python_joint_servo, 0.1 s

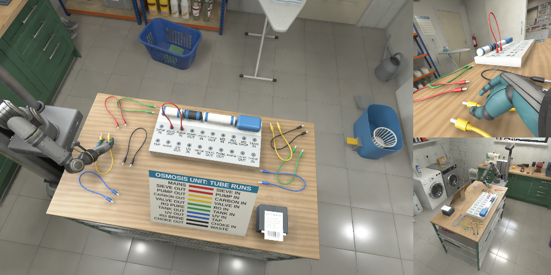R joints 46 26 16 113 63 70 -66, 435 -11 29, -23 80 -56, 96 28 1, 17, tips 13 19 104, 13 60 106, 6 36 63. Torso joints 466. Base. Camera 986 -508 1191, -5 45 -89, 99 14 2
arm.servo_j([0.805, 0.455, 0.284, 1.965, 1.093, 1.217, -1.150])
arm.gripper.move(0.017)
arm.move_thumb(0.013, 0.019, 0.104)
arm.move_index(0.013, 0.060, 0.106)
arm.move_middle(0.006, 0.036, 0.063)
torso.move(0.466)
base.move(0.000, 0.000, 0.000)

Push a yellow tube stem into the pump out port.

arm.servo_j([0.796, 0.466, 0.294, 2.014, 1.123, 1.172, -1.199])
arm.move_thumb(0.013, 0.019, 0.105)
arm.move_index(0.012, 0.060, 0.106)
